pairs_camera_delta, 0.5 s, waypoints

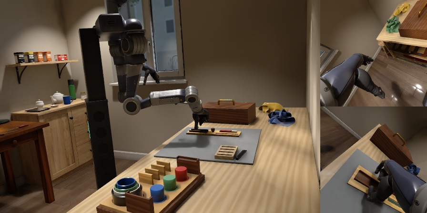R 215 117 1460, 11 97 21, 45 -23 86, 27, tips 16 18 107, 16 75 108, 6 44 74, -10 41 66, -22 39 59. L -62 -171 1908, 9 98 18, -84 17 -52, 96, tips 15 12 123, 21 -106 124, 4 -106 125, -13 -107 122, -28 -104 102. Base. Camera 432, -9 -98 -18

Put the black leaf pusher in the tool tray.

R: position x=-1 y=+0 z=+1 rotation rx=+0.0 ry=+0.0 rz=+0.1 grip=+18 thumb thumb_x=+2 thumb_y=-14 thumb_z=+14 index index_x=+1 index_y=+19 index_z=+16 middle middle_x=-1 middle_y=+15 middle_z=+33 ring ring_x=+0 ring_y=+0 ring_z=+0 little little_x=+0 little_y=+0 little_z=+0 | L: position x=+0 y=+0 z=+0 | base forward=+0 left=+0 turn_left=+0.0
